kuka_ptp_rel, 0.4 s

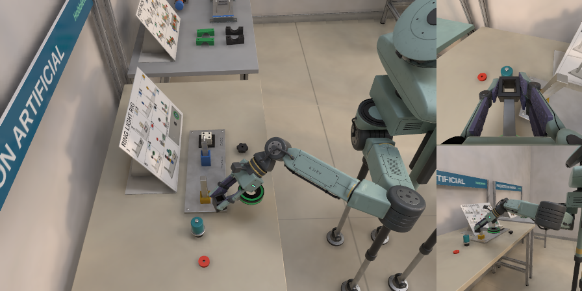R joints -86 103 79 128 123 69 -72, 757 188 990, 76 26 -60, 32 -95 -1, 35. Torso joints 619. Camera 759 851 1979, -1 -67 -74, -100 6 -4

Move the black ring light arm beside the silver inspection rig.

PTP_REL {A1 3.27, A2 -3.34, A3 9.04, A4 2.29, A5 12.82, A6 9.99, A7 -15.67}
GRIP(0.0)
